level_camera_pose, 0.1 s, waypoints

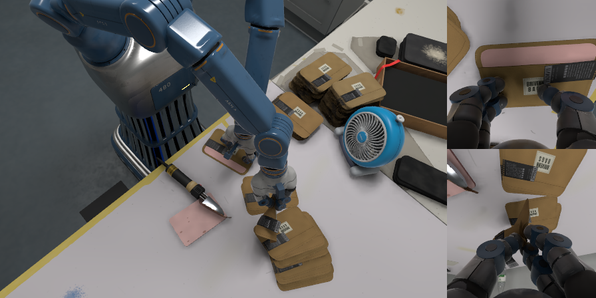R 171 711 201, 17 92 -35, 96 -7 27, 0, tips 0 -9 116, 15 13 119, -16 8 120. L 103 842 403, -1 100 0, -85 -1 52, 43, tips 0 34 115, 15 -32 117, -15 -32 117. Camera 1626, 6 90 43, 100 -6 0
R543678300517592465596493527000t500500500i500500500m500500500 L526710351499600500415499552043t500500500i500500500m500500500

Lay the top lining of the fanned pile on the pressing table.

R543675300516592466596493527000t500506496i500494497m501496498 L526711351499600500415499552038t500497499i500502500m500503500
